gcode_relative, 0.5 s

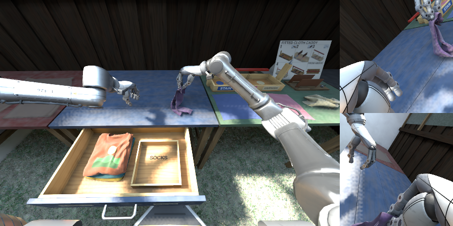R 701 -61 950, 10 31 -95, 44 84 32, 0, tips 17 40 135, 26 53 135, 9 56 137, -11 51 131. L 622 201 908, 10 -4 -99, -93 36 -10, 35, tips 14 -25 135, 25 -76 136, 6 -76 135, -12 -77 132. Base. Head 0 45. Camera 137 1 1302, 70 0 -71, 0 -100 0

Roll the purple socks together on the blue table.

T1 G91 G1 X6.8 Y8.8 Z-11.8 A-0.6 B0.2 C4.9 S0.0
T1 M100 (thumb) 0.0 0.1 0.0
T2 G91 G1 X-0.2 Y0.4 Z0.1 A0.0 B0.0 C0.0 S35.2
